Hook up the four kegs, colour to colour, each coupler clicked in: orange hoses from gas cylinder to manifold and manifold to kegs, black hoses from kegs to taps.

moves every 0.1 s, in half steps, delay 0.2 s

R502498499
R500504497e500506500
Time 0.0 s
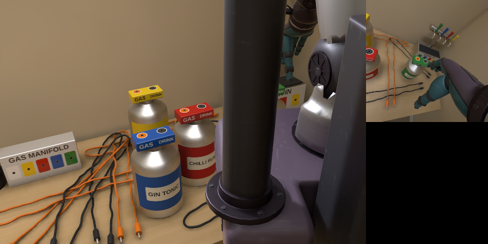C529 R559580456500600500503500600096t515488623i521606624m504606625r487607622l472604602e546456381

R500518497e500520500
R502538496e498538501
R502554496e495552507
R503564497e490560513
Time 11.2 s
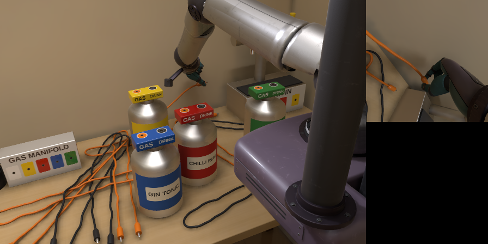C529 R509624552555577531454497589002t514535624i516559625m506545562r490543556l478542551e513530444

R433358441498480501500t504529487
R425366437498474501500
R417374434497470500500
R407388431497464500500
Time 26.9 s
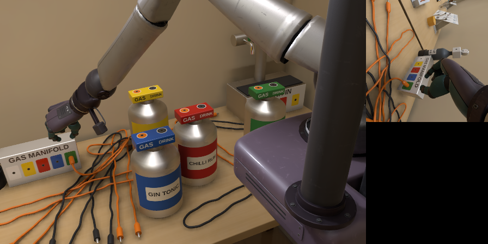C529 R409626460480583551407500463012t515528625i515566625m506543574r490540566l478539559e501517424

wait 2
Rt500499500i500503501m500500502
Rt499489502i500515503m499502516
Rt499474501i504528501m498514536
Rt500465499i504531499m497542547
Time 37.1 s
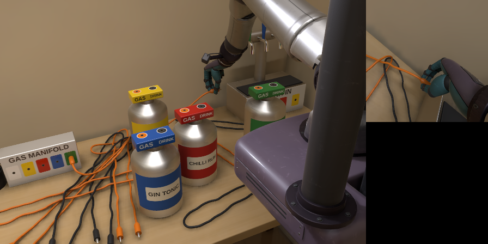C529 R522633548501600502450499586010t515532624i524558626m506557625r490542556l478541551e536529456

R546344439
R552350428
R558364423495508507500e525392417
R560382422490524519500
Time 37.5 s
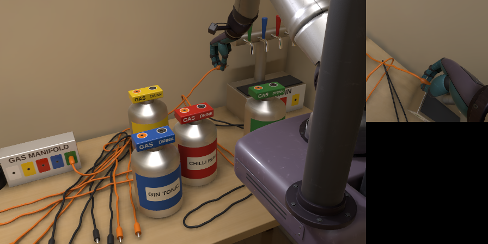C529 R529604539501600502450499586010t515532624i523558626m505556625r490543556l478542551e538502443

R558406426487542531500
R555428434485556541500
R547448441485562548500
R544460446488564551500
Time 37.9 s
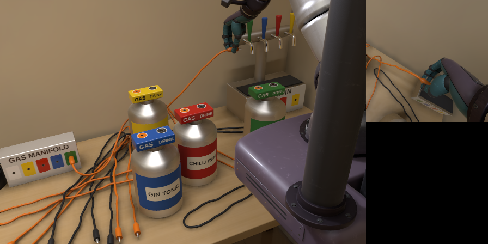C529 R536589528491600499463498593010t515532624i523558626m505556625r490543556l478542551e542491433

R540470448495566553500
R537476451499568552500
R533482449505566553500
R528486449509566552500
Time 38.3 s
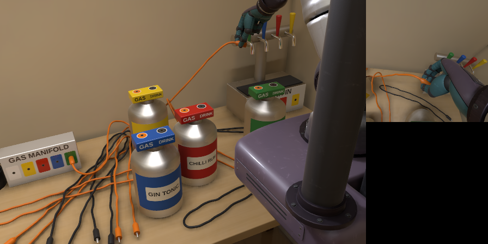C529 R542582519463593502499497600010t515532624i523558626m505556625r490543556l478542551e547483424

R525494448514566551500t503520491i499492497m500490495e497480461
R523498450518566547500i499490496e467490470
R522502451523564543500t500496503i502501502m502502503r500497510l501497509e447500479
R519500466519548529500t500497504i501500502m502502504e456504487
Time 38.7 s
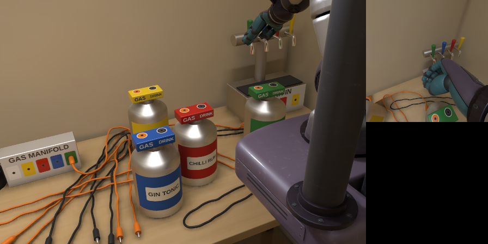C529 R545579512442578525536497593000t515544621i522551624m504548622r490543556l478542551e552477416

R515500480511528517500t499498503i500499501m502502503
Rt500501500
Rt501511495i498493497m500495497r500501498l500501498
Rt500504498i499496499m500498499r500500497l501500497
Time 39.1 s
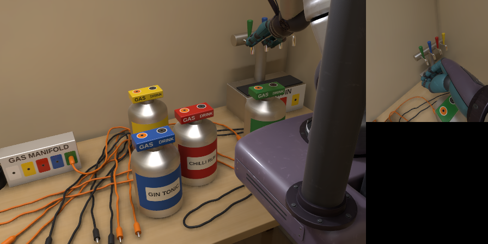C529 R547579508440565546558496581000t516541625i524552626m506550625r490540565l479539559e545477414

R502498499l501500497
Ri500498500r500500498l501500498
R502498499t499495502i501509502m499496496
Rt499476504i500527504m498489481r500501500l500501500
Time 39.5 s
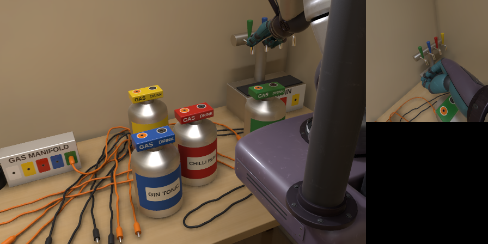C529 R547579508440564547559497581000t516542624i524551626m507550625r490540563l479539556e545477414

Rt499465503i495545501m499488464r500500502l500500501
Rt499457498i494542498m500497457l500500502
Rt501469497i493529495m501505469r500500502
Rt501478496i495515496m501506485r500500502l500500502
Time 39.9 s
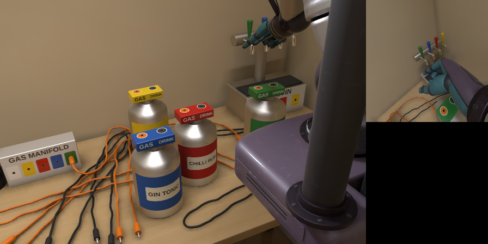C529 R547579508440564547559497581039t515510627i520591628m505537589r490540564l479539557e545477414

Rt500489497r500500502l500500502
hold
hold
R498516510493500495500t500515501i499490501
